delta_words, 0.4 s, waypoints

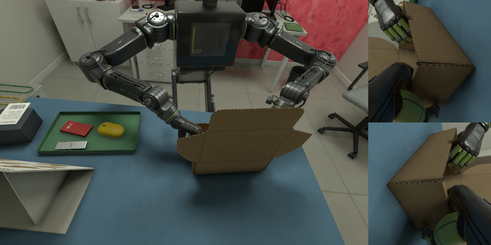R 49 532 355, 10 79 -60, 99 -5 10, 14, tips 15 34 123, 21 63 125, 4 63 125, -13 64 122, -27 63 110. L 292 531 378, 5 79 -61, 99 4 13, 15, tips 16 -32 124, 21 -61 125, 4 -63 125, -13 -65 122, -28 -64 109. Base. Camera 1367, 3 73 68, 100 -4 0

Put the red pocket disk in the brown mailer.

R left 14 up 61 away 28 tipaway 16 cw 2 tipleft 1 open 14t500491500i500506500m500505500r500505499l500509499 L up 63 away 29 tipaway 13 tipleft 3 open 7t500503500i500496501m500498500r500497500l500495500 B500500500
